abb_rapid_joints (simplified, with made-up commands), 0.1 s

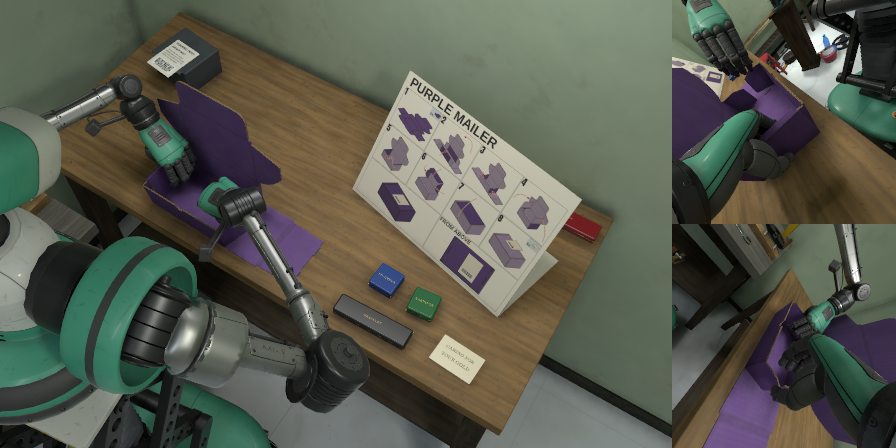R joints 25 49 -50 120 49 -53 -29, 395 -81 895, 31 -7 -95, 22 98 0, 33, tips 15 23 124, 21 71 125, 4 71 125, -13 71 122, -27 73 109. L joints 43 23 -44 61 80 -84 -92, 476 120 824, 0 0 -100, 35 94 0, 10, tips 15 -38 123, 21 -64 125, 4 -61 125, -12 -59 121, -28 -61 109. Torso joints 346. Base. Camera -241 -602 2103, 50 22 -84, 41 -91 0
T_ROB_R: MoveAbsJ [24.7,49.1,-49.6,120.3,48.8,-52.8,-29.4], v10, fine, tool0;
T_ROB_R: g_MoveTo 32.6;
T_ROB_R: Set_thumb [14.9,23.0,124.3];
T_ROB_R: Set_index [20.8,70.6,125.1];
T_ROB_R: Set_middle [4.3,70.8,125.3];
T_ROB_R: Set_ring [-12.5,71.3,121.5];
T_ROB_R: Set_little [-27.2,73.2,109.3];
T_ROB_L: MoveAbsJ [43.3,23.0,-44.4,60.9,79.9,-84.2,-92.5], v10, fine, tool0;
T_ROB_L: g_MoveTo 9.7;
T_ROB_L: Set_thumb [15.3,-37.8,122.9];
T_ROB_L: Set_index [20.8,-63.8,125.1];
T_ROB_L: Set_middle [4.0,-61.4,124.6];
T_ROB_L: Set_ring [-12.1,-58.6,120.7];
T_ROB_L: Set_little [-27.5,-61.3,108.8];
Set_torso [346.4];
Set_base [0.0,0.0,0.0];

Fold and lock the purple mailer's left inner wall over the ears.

T_ROB_R: MoveAbsJ [24.2,47.9,-50.5,116.8,48.9,-50.5,-31.3], v150, fine, tool0;
T_ROB_R: g_MoveTo 31.8;
T_ROB_R: Set_thumb [15.0,23.4,124.4];
T_ROB_R: Set_index [20.7,71.1,125.1];
T_ROB_R: Set_middle [4.3,70.4,125.3];
T_ROB_R: Set_ring [-12.5,70.9,121.5];
T_ROB_R: Set_little [-27.2,72.2,109.3];
T_ROB_L: MoveAbsJ [43.3,23.0,-44.4,60.7,79.8,-84.1,-92.6], v20, fine, tool0;
T_ROB_L: g_MoveTo 0.0;
T_ROB_L: Set_thumb [16.3,-46.3,119.9];
T_ROB_L: Set_index [21.1,-56.2,122.2];
T_ROB_L: Set_middle [4.3,-58.1,123.7];
T_ROB_L: Set_ring [-11.9,-57.1,120.2];
T_ROB_L: Set_little [-27.6,-61.2,108.8];
